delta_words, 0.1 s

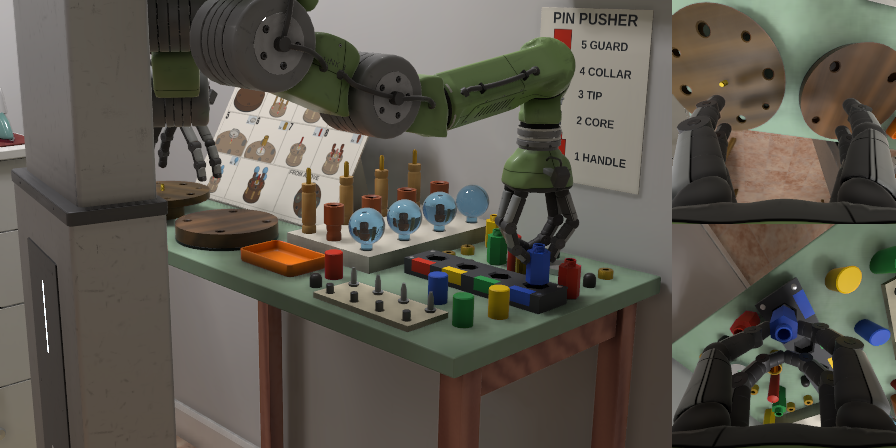R 280 378 1297, 0 100 0, -98 0 -21, 21, tips 18 -18 145, 18 19 145, -18 5 141, -18 -5 141. L -283 338 1710, 0 100 0, 77 0 -64, 126, tips 18 74 147, 18 -74 147, -18 -74 147, -18 74 147. Base. Camera 448, 0 25 97, 100 0 0

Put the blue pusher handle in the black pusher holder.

R left 1 down 4 close 14t500534480i500453469m500467476r500533476 L right 0 B500500500
